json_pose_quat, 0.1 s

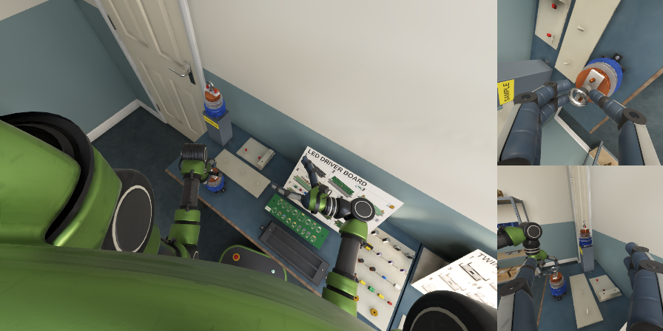R 418 -12 397, 53 85 0, 85 -53 0, 126, tips 0 -75 146, 12 74 147, -12 74 147. L 422 321 182, 49 4 -87, -87 -7 -50, 26, tips 0 22 145, 12 -22 147, -12 -22 147. Camera 92 21 1025, 43 15 -89, 33 -94 0
{"right": {"position": [0.418, -0.012, 0.397], "rotation": [0.343, -0.618, -0.343, -0.619], "gripper": 0.126, "thumb": [0.000, -0.075, 0.146], "index": [0.012, 0.074, 0.147], "middle": [-0.012, 0.074, 0.147]}, "left": {"position": [0.422, 0.321, 0.182], "rotation": [0.188, -0.710, 0.655, -0.174], "gripper": 0.026, "thumb": [0.000, 0.022, 0.145], "index": [0.012, -0.022, 0.147], "middle": [-0.012, -0.022, 0.147]}}

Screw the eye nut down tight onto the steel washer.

{"right": {"position": [0.418, -0.012, 0.398]}, "left": {"position": [0.422, 0.321, 0.184], "rotation": [0.192, -0.715, 0.649, -0.174], "gripper": 0.040, "thumb": [0.000, 0.029, 0.145], "index": [0.012, -0.026, 0.146], "middle": [-0.012, -0.029, 0.147]}}
